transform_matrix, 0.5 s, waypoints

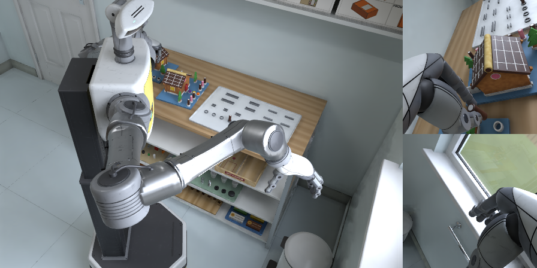R 543 -443 496, 0 0 -100, 100 0 0, 104, tips 9 -10 133, 25 112 135, 7 113 135, -11 113 131. L 83 742 150, 6 -1 -100, -100 4 -6, 2, tips 16 -36 134, 17 -61 136, 7 -48 68, -11 -46 60. Base. Camera 251 -1039 1265, 5 72 -69, 100 -3 4
right matrix: 0.000 1.000 -0.002 0.543 1.000 0.000 0.002 -0.443 0.002 -0.002 -1.000 0.496; gripper: 0.104; thumb: 0.009 -0.010 0.133; index: 0.025 0.112 0.135; middle: 0.007 0.113 0.135; ring: -0.011 0.113 0.131
left matrix: -0.038 -0.997 0.060 0.083 -0.999 0.038 -0.008 0.742 0.005 -0.060 -0.998 0.150; gripper: 0.002; thumb: 0.016 -0.036 0.134; index: 0.017 -0.061 0.136; middle: 0.007 -0.048 0.068; ring: -0.011 -0.046 0.060
base: 0.000 0.000 0.000

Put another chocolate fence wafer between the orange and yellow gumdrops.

right matrix: 0.001 1.000 -0.002 0.543 1.000 -0.001 0.002 -0.443 0.002 -0.002 -1.000 0.496
left matrix: -0.004 -0.999 0.052 0.036 -1.000 0.004 0.004 0.785 -0.004 -0.052 -0.999 0.082; gripper: 0.000; thumb: 0.017 -0.048 0.131; index: 0.019 -0.049 0.132; middle: 0.007 -0.047 0.068
